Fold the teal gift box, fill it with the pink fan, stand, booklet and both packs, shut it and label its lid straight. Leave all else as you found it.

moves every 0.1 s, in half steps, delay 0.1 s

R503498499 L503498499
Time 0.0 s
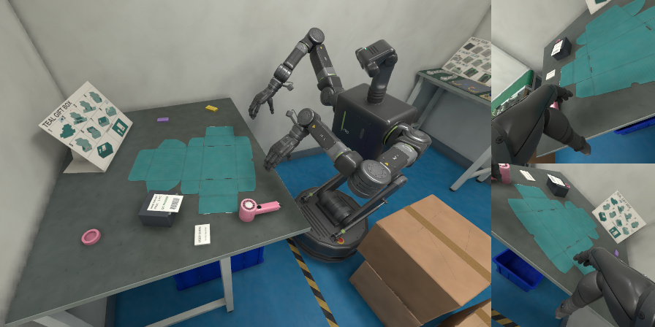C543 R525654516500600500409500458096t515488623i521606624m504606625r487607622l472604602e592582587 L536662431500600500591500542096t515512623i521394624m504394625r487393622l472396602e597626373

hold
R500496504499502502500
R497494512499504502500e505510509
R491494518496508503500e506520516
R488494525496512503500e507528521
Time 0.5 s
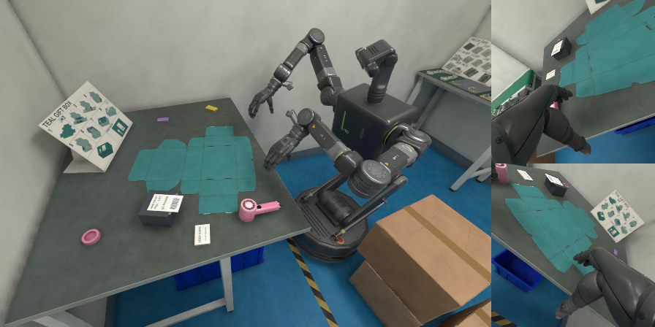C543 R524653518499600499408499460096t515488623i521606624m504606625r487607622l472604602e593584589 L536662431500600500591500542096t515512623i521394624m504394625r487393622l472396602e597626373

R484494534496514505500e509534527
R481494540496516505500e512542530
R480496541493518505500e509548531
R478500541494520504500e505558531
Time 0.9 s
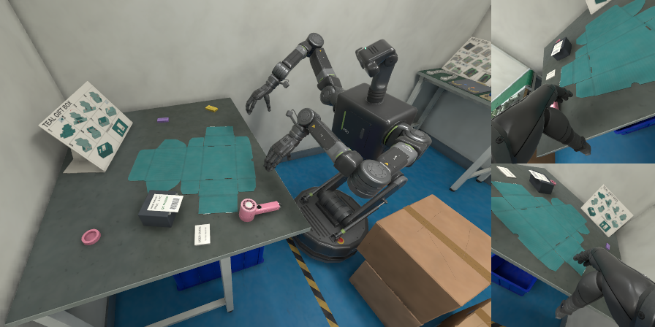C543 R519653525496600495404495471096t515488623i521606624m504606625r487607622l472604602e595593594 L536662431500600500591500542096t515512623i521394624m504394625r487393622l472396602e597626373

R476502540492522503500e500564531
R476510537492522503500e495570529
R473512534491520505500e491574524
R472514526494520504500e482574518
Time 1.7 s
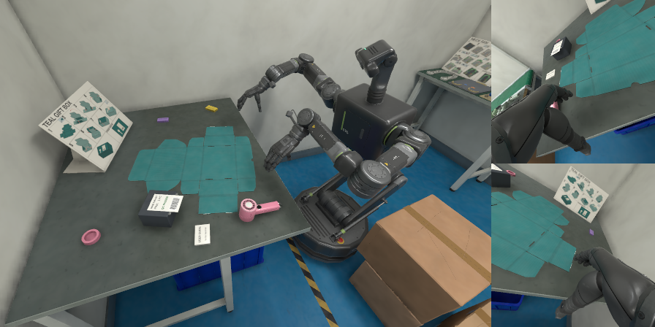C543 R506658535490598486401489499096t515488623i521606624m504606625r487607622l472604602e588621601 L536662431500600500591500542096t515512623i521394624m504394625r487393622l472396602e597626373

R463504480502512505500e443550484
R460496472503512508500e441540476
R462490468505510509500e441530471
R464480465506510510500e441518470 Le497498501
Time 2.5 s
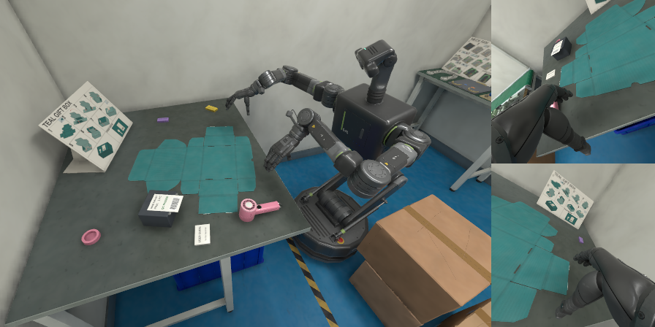C543 R490653523475597496404476512096t515488623i521606624m504606625r487607622l472604602e565630590 L536662431500600500591500542096t515512623i521394624m504394625r487393622l472396602e597626373

R479456474508508515500e464476469
R484460479508508515500e469480472
R488462483507508512500e475482477
R491466487506506512500e482486482
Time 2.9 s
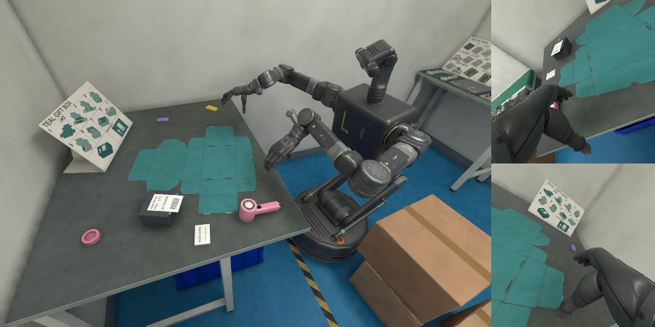C543 R486644519466594503407466516096t515488623i521606624m504606625r487607622l472604602e558626584 L536662431500600500591500542096t515512623i521394624m504394625r487393622l472396602e597626373

R494472490505504509500e485488484
R496484494504502506500e490492489
R500490496
hold
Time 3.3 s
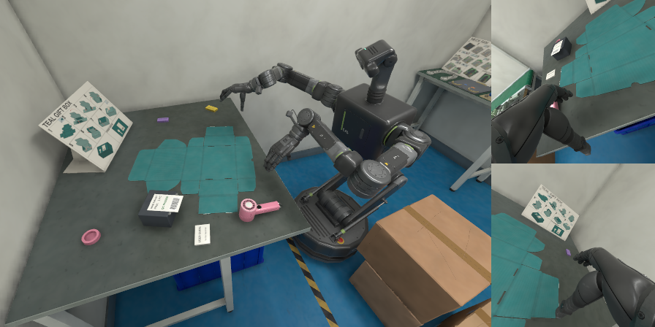C543 R484641518462592506409462517096t515488623i521606624m504606625r487607622l472604602e556624582 L536662431500600500591500542096t515512623i521394624m504394625r487393622l472396602e597626373

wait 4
R503496499
R504494497
R505492498
hold
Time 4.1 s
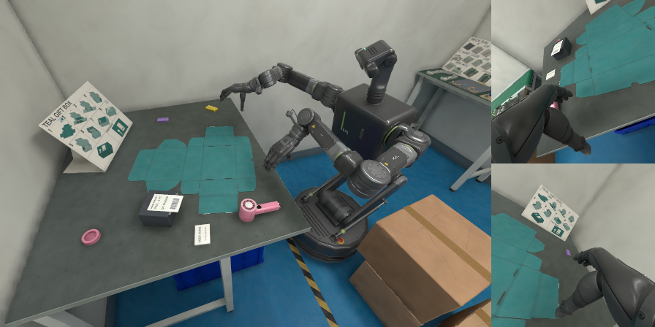C543 R484641518462592505409462517096t515488623i521606624m504606625r487607622l472604602e556624582 L536662431500600500591500542096t515512623i521394624m504394625r487393622l472396602e597626373

hold
hold
L503458499
L503420499
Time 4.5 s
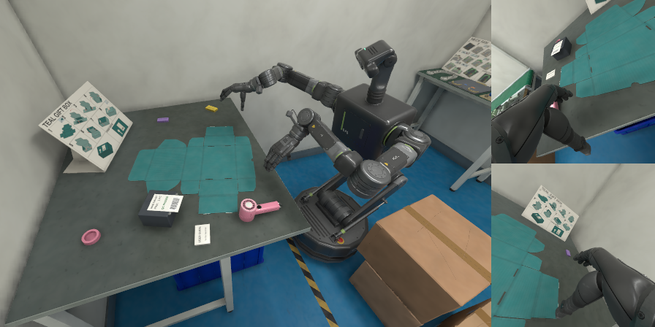C543 R484640518462592505409462516096t515488623i521606624m504606625r487607622l472604602e556624582 L536660431500600500591500542096t515512623i521394624m504394625r487393622l472396602e597625373

L503396499e501440512
L504400500e507424512
L503398499e512420512
L503408499e513426515
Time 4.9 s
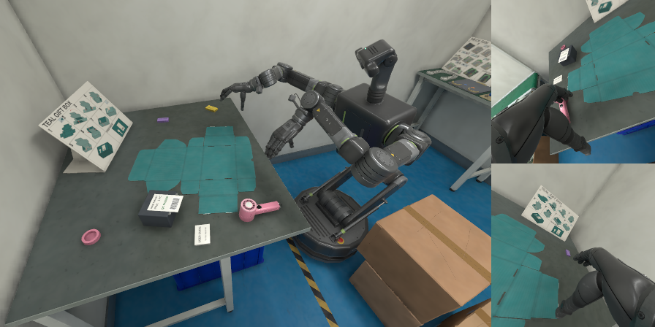C543 R484640518462592505409462517096t515488623i521606624m504606625r487607622l472604602e557623582 L536639431500600500591500542096t515512623i521394624m504394625r487393622l472396602e598610375

L503440499e507454512
L503474499e503478508
hold
hold
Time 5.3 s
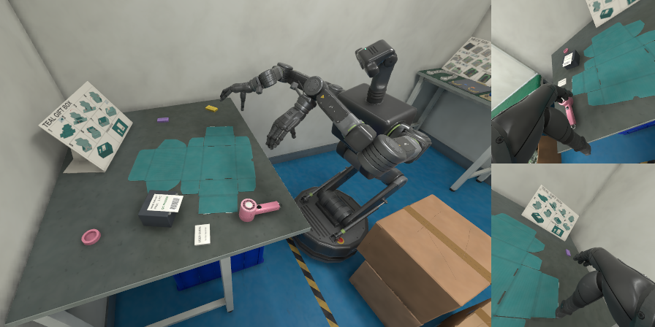C543 R484640518462592505409462517096t515488623i521606624m504606625r487607622l472604602e557623582 L536631431500600500591500542096t515512623i521394624m504394625r487393622l472396602e600604377

hold
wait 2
L505496498
hold
hold
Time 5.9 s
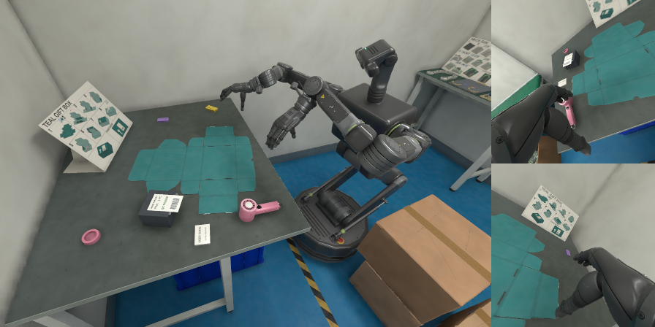C543 R484640518462592505409462516096t515488623i521606624m504606625r487607622l472604602e557623582 L536631431500600500591500542096t515512623i521394624m504394625r487393622l472396602e600604376

hold
Rt513505501i501508496m500509498r499509497l498505497
Rt517511502m500511498r499511496l498506496
Rt516524503m500510498l498505497
Rt510531502i501506497m500506499
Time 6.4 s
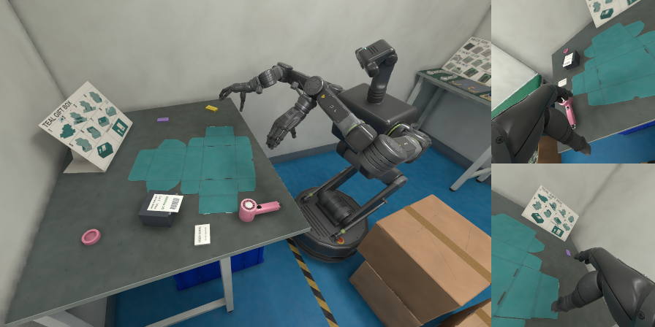C543 R484640518462592505409462517096t530499625i522609623m504616623r487617618l470609599e557623582 L536631431500600500591500542096t515512623i521394624m504394625r487393622l472396602e600604376

Rt508530500
Rt508527497i500506497
Rt507517497i500506497m500501500r500501500
Rt506510497i500506497
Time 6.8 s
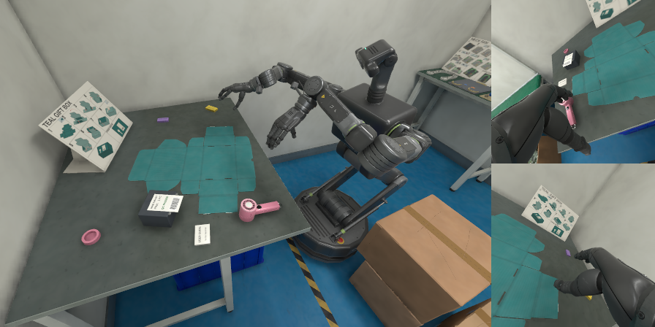C543 R484640518462592505409462517067t540533624i522612622m504620623r487618618l470610598e557623582 L536631431500600500591500542096t515512623i521394624m504394625r487393622l472396602e600604376

Rt504504498
Rt504501499
Rt503500499
hold
Rt503500499i500503498
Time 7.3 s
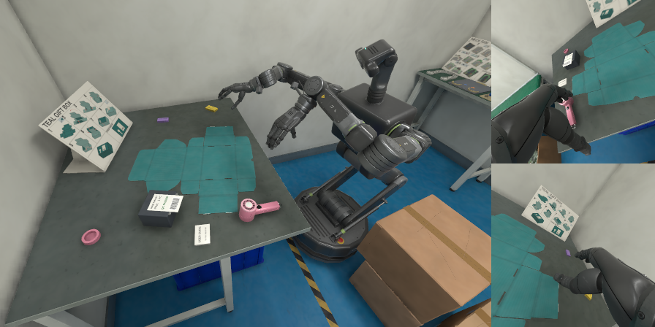C543 R484640518462592505409462517065t546537622i522614621m504620623r487619618l470610598e557623582 L536631431500600500591500542096t515512623i521394624m504394625r487393622l472396602e600604376

B503501505
Rt503500499 B511505519
Rt504500499 B521510536
Rt504500499 B527513546
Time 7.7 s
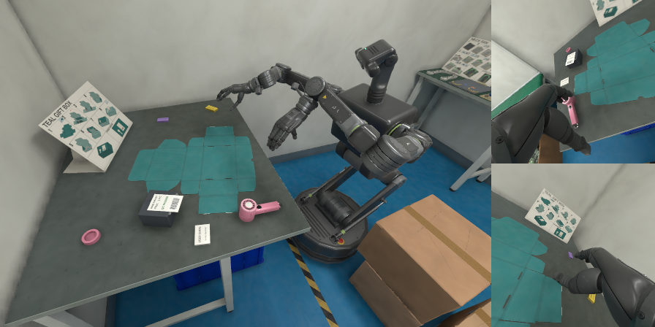C543 R480640507461592503409461512065t550537621i522613621m504620623r487619618l470610598e548623574 L537631423500600499588500547096t515512623i521394624m504394625r487393622l472396602e602604370

Rt504500499 B526513543
Rt504501499 B517508528
Rt504501498
Rt504501498 B500500502
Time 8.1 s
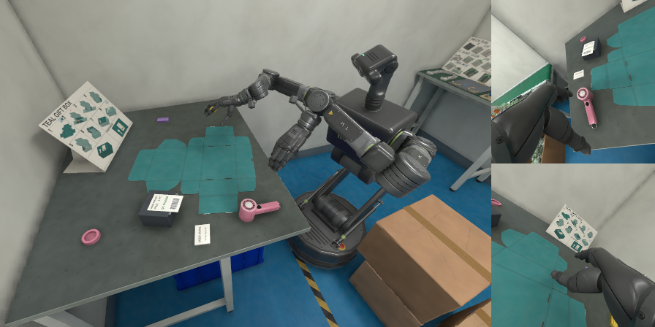C543 R472641482462592501408462503064t555537620i522613621m504620623r487619618l470610598e535623558 L536632403501600501584499555096t515512623i521394624m504394625r487393622l472396602e607604360

Rt504500498 B500500501
Rt505500498 B502501504
Rt509501496 B503502505
Rt513502493 B505502507
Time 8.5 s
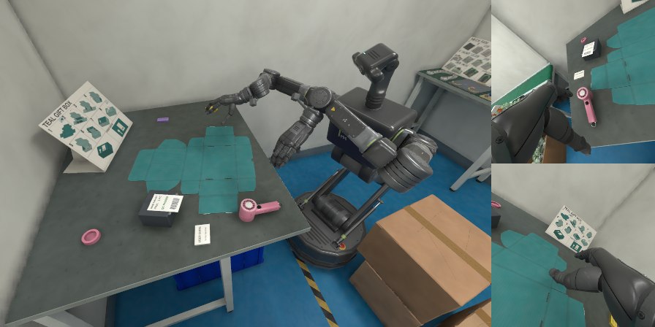C543 R472640482462592500408462503064t562538616i522613621m504620623r487619618l470610598e534623556 L537631403500600500583500555096t515512623i521394624m504394625r487393622l472396602e608604359

Rt514503492 B505502508
Rt514504490 B506503510
Rt513505489 B506503511
Rt513506488 B507503512
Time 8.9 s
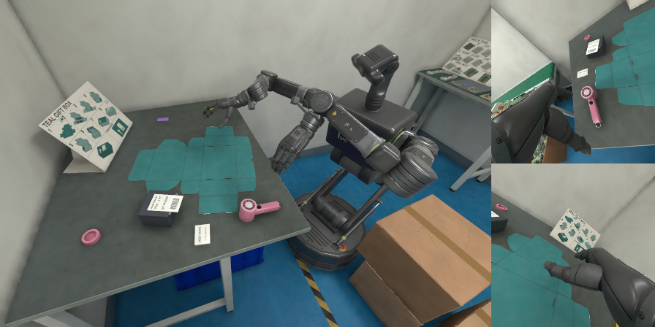C543 R471640475462592498408462500059t580543605i522613621m504620623r487619618l469610598e531623551 L537631399500600500582500558096t515512623i521394624m504394625r487393622l472396602e609604356

Rt512506488 B508503513
Rt511506487 B509504514
Rt509506487 B509504515
Rt508505488 B509505516
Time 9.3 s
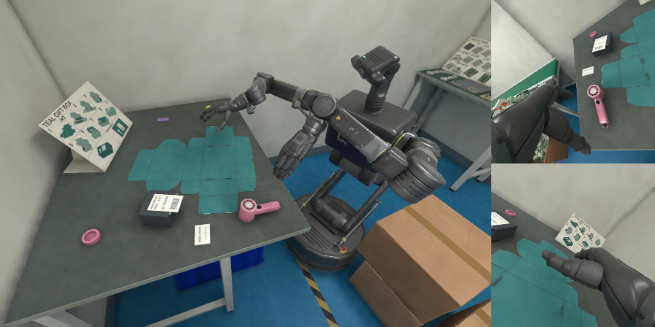C543 R468640465462592497408462497051t594550589i522613621m504620623r487619618l469610598e525623543 L538631391500600500579500561096t515512623i521394624m504394625r487393622l472396602e612604351

Rt506505489 B509505516
Rt504504491 B510505516
Rt503504493 B510504517
Rt502503495 B510504517
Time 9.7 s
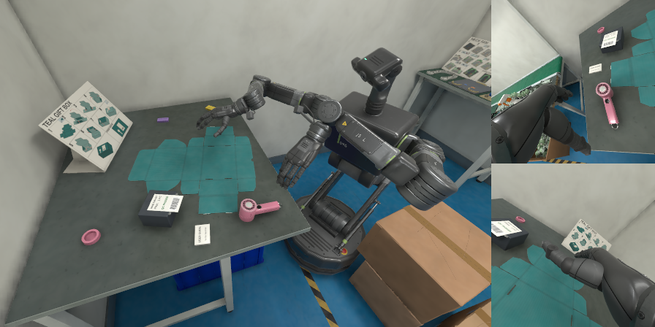C543 R467640452462592495408462492046t601556577i522613621m504620623r487619618l469610598e520623533 L540631382500600500576500565096t515512623i521394624m504394625r487393622l472396602e615604346

Rt502502496 B510504518
Rt501502496 B510505517
Rt501501497 B510505517
B510505517
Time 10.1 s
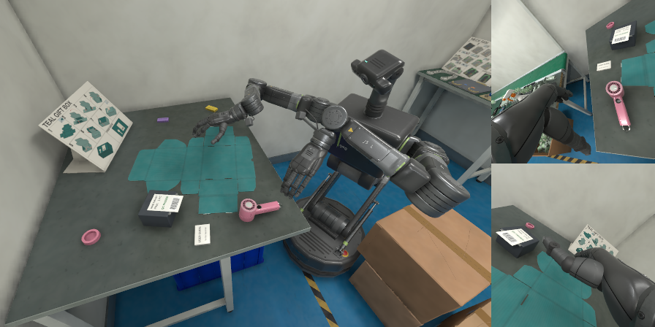C543 R465640440462592493409462488043t603558571i522613621m504620623r487619618l469610598e514623523 L542631373500600500573500568096t515512623i521394624m504394625r487393622l472396602e619604341

B510504516
Rt501500500 B509504516
B508504515
Rt501498500 B508504514
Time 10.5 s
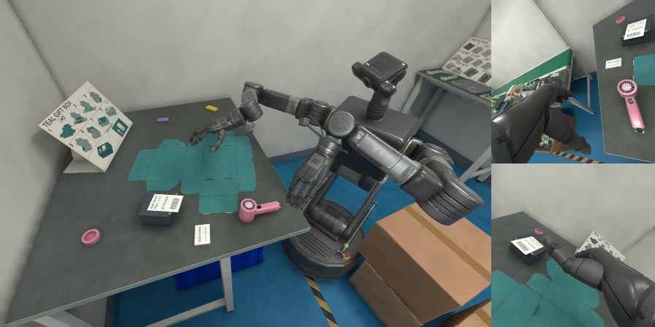C543 R465640427463592492409462483044t604558571i522613621m504620623r487619618l469610598e510623513 L544631364500600500570500572096t515512623i521394624m504394625r487393622l472396602e623604336

Rt502497499 B508504513
Rt503496499 B507503512
B507503511
Rt502497499 B506502509
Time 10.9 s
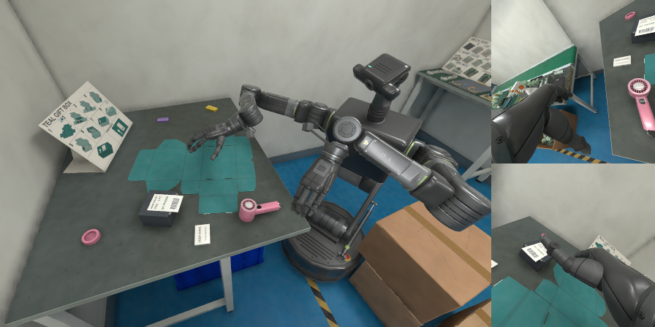C543 R465640418463592490410462480047t606554570i522613621m504620623r487619618l469610598e506623505 L547631358500600500567500574096t515512623i521394624m504394625r487393622l472396602e626604332

Rt502498499 B505502508
B504502507
B503502506
Rt501500499 B502501505
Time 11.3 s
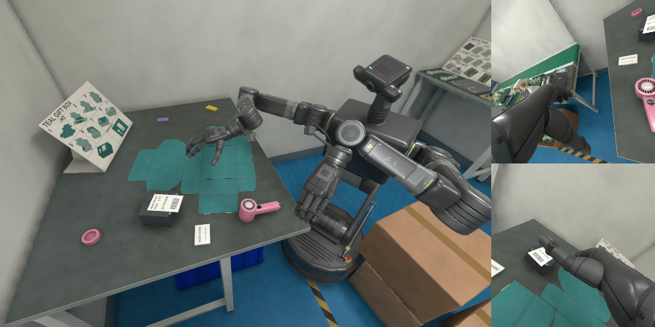C543 R465640413463592489410462478049t608553569i522613621m504620623r487619618l469610598e505623501 L548631354500600500565500576096t515512623i521394624m504394625r487393622l472396602e628604330

B502501503
Rt501500498
Rt501501496
hold
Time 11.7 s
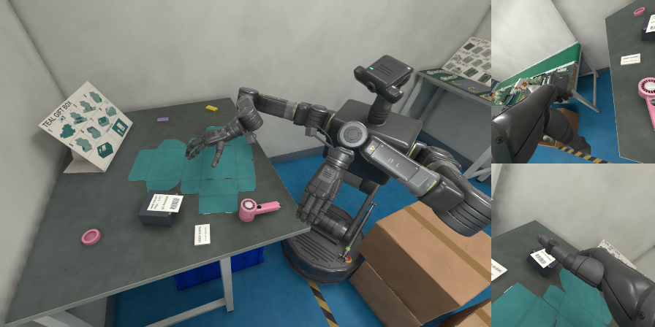C543 R465640411463592489410462478049t609553567i522613621m504620623r487619618l469610598e504623500 L548631353500600500565500576096t515512623i521394624m504394625r487393622l472396602e628604330

Rt500502497
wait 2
Rt500501500
Rt500501499
Rt500500499
Rt501500499
Rt501500499
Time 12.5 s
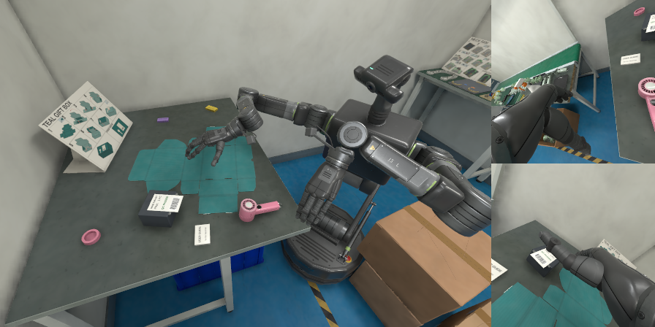C543 R465640411463592489410462478047t610555563i522613621m504620623r487619618l469610598e504623499 L548631353500600500565500576096t515512623i521394624m504394625r487393622l472396602e628604330

hold
Rt501500498
Rt501500497
Rt500501497
Rt500501498
Rt499501500
Rt499502500
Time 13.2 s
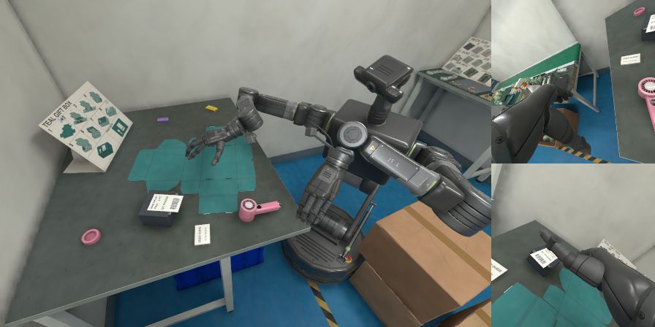C543 R465640411463592489410462478044t610557559i522614621m504620623r487619618l469610598e504623500 L548631353500600500565500576096t515512623i521394624m504394625r487393622l472396602e628604330

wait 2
Rt500500499
Rt501499499 B501499503
B505496515
Rt501499499 B512492533
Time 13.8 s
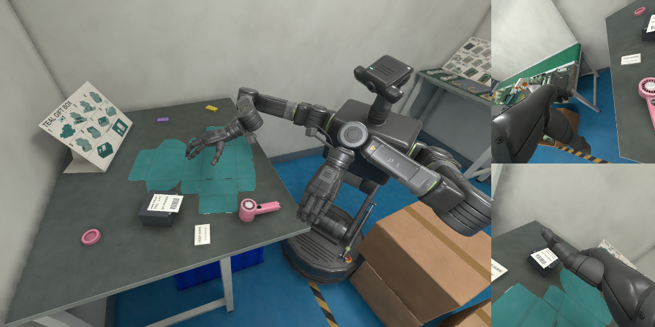C543 R465640409463592488411461476044t611557558i522614621m504620623r487619618l469610598e502623497 L549631352500600500564500577096t515512623i521394624m504394625r487393622l472396602e629604330

B517489549
B520487557
B520487555
Rt500500499 B516490543
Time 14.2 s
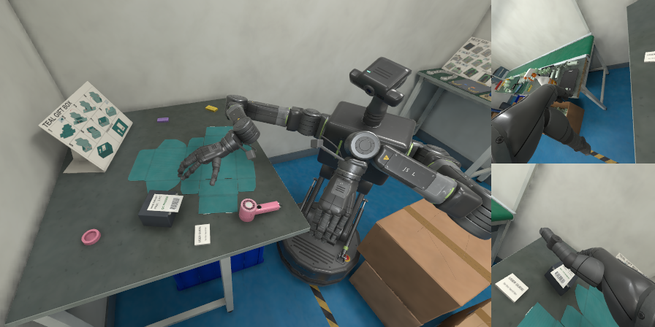C543 R463641380466592483415462463045t611557558i522614621m504620623r487619618l469610598e487623474 L555632337500600500551500586096t515512623i521394624m504394625r487393622l472396602e638604327

B509494526
Rt500501499 B505498514
B510499519
B520498536
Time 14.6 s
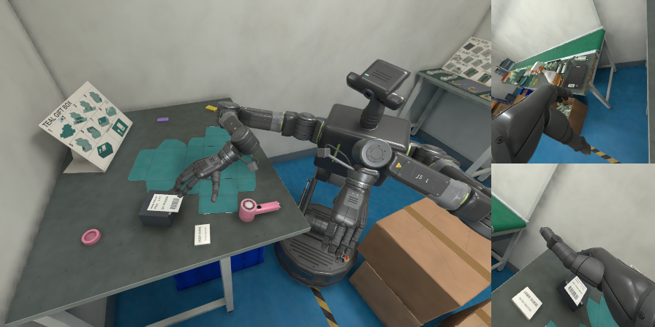C543 R465639369466592480418461458044t611558557i522614621m504620623r487619618l469610598e482623463 L560631332500600500546500589096t515512623i521394624m504394625r487393622l472396602e643604326

Rt500500499 B529496552
B533495558
B532496555
Rt500501500 B526497545
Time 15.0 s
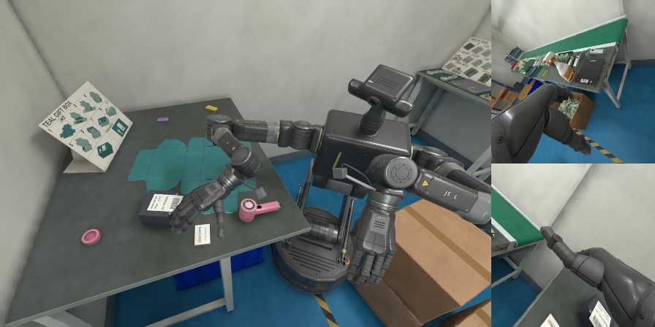C543 R470641332470593476426462445044t611558556i522614621m504620623r487619618l469610598e473623430 L569632311500600501531499595096t515512623i521394624m504394625r487393622l472396602e653605320

Rt500501500 B515498528
hold
Rt500499501
hold
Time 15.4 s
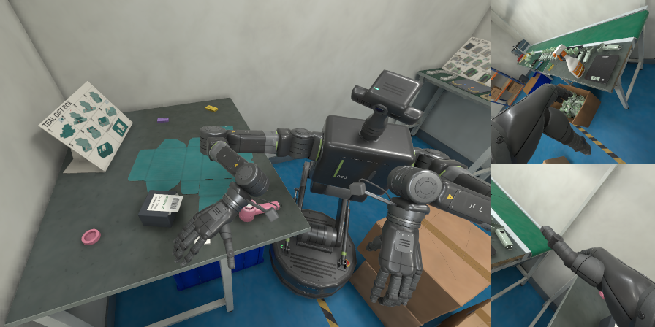C543 R474640323471592474429461442043t611559556i522614621m504620623r487619618l470610598e472623420 L574631307500600500527500596096t515512623i521394624m504394625r487393622l472396602e657604319

hold
hold
hold
hold
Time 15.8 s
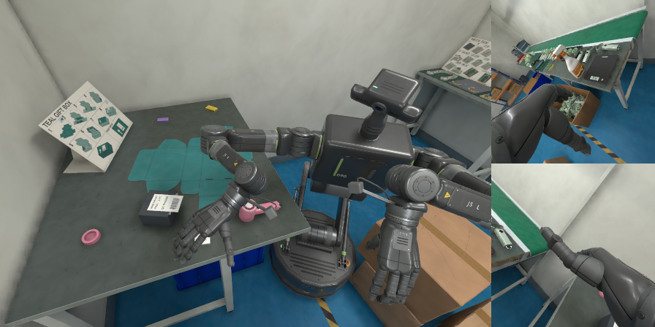C543 R474641323471592475429462441045t611558557i522614621m504620623r487619618l470610598e472623420 L574632306500600500526499596096t515512623i521394624m504394625r487393622l472396602e657604319

hold
hold
hold
hold
R503510499e497526492 L503510499e491532491
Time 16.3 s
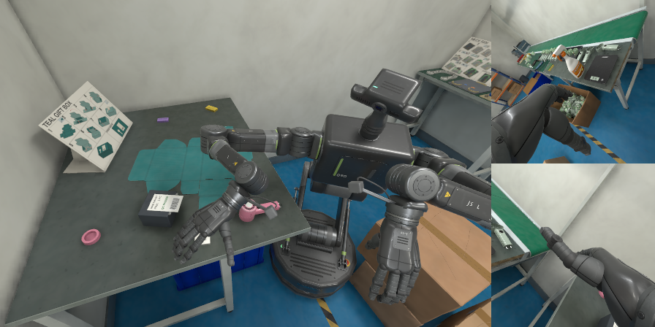C543 R474640323471592474429462442045t611558557i522614621m504620623r487619618l470610598e472623420 L574631306500600500526500596096t515512623i521394624m504394625r487393622l472396602e657604319

R503528499502500501500e495562482 L501528498e479570479
R502550496503500499500e493590477 L501550498503500499500e470602470
R500558496e494596480 L500558496e468608469
R500556500e493594481 L503556499e471602473
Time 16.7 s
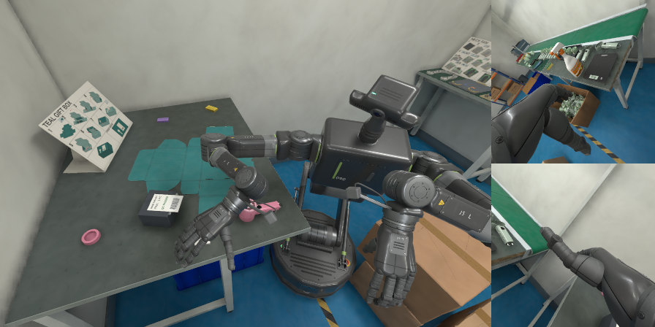C543 R474648322472593475428463441045t611558557i522614620m504620623r487619618l470610598e471639416 L574639306500600501526499596096t515512623i521394624m504394625r487393622l472396602e652622314

R501544503e495584482 L503544504e475580477
R505534504e496576480 L504536506e485554480
R505530504e496578476 L505532504e493534481
R505522504e496584467 L505524504e495524482
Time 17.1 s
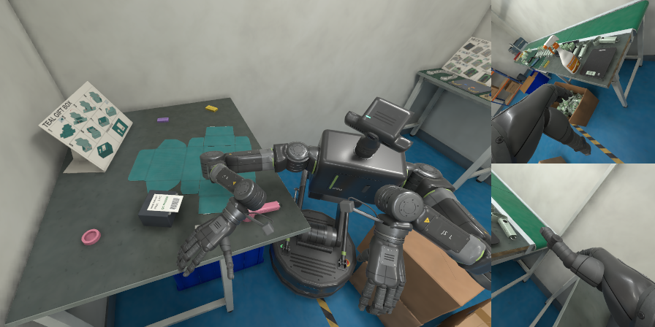C543 R474658323472593475428462441045t611557557i522615620m504620623r487619618l470610598e470655412 L574649306500600501526499596096t515512623i521394624m504394625r487393622l472396602e649635309

R503504504499500502500e500566469 L504504506497500501500
R504492506e501536480
hold
hold
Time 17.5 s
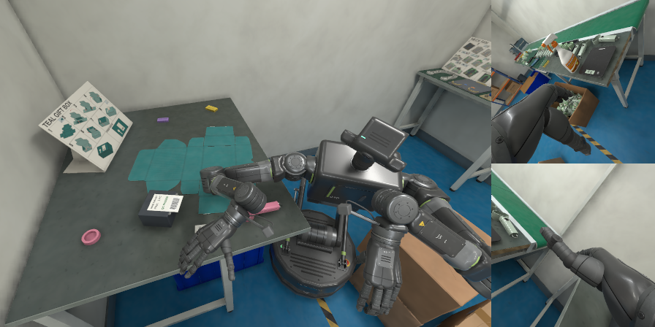C543 R474659323471592474429461442045t611557557i522615620m504620623r487618618l470610598e470664408 L574650306500600500526500596096t515512623i521394624m504394625r487393622l472396602e648636308

hold
hold
Rt500501499e500494504
Re496480513
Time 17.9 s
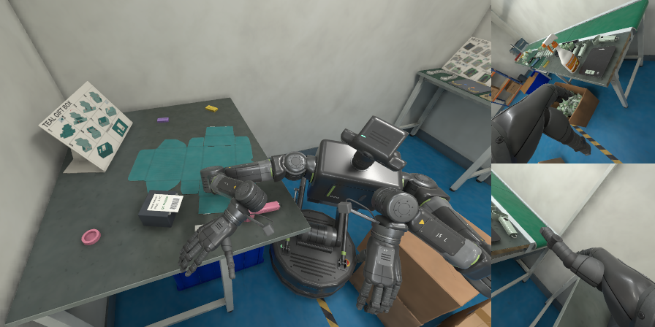C543 R474659323471592475429462441045t611557557i522615620m504620623r487618618l470610598e470663408 L574650306500600500526500596096t515512623i521394624m504394625r487393622l472396602e648636308

Re495466520
Re495466520
Rt500500501e498466519
R502498501e498468519
